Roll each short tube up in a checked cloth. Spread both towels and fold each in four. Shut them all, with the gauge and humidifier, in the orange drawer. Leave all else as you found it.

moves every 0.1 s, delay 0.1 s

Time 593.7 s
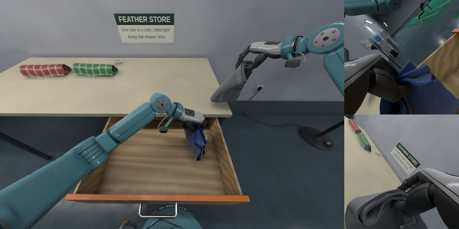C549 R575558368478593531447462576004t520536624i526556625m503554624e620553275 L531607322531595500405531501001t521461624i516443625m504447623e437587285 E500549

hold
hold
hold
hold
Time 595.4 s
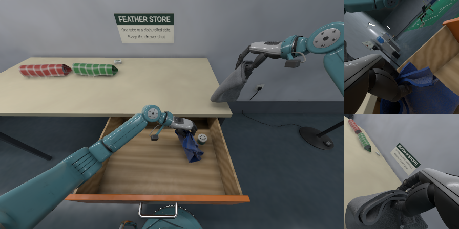C549 R575558368478593531447462576004t520536624i526556625m503554624e620553275 L522621323536593500407536500001t521461624i516443625m504447623e430593278 E500549

L478520501500500497500
L478519500500500497500
L477520500500500497500
L478519500500500498500
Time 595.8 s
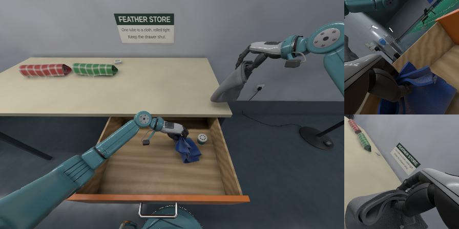C549 R575558368478593531447462576004t520536624i526556625m503554624e620553275 L513629323540591500409540500001t521461624i516443625m504446623e425596273 E500549

L479519500500500498500
L480518500500500497500
L480518500500500497500
L481518500500500497500
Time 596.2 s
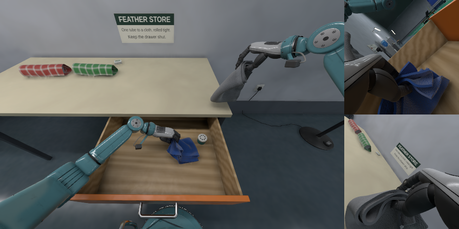C549 R575558368478593531447462576004t520536624i526556625m503554624e620553275 L504637323544590500410544500001t521461624i516442625m504446623e421598268 E500549

L482518500500500497500
L483517501500500497500
L483516500500500497500
L485515500500500497500
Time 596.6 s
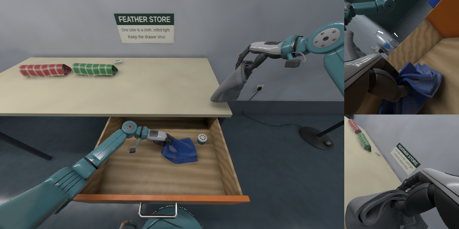C549 R575558368478593531447462576004t520536624i526556625m503554624e620553275 L496644323548587500413548500001t521461624i516442625m504446623e420600265 E500549

L487514500500500498500
L489512500500500498500
L489510500
L490509500
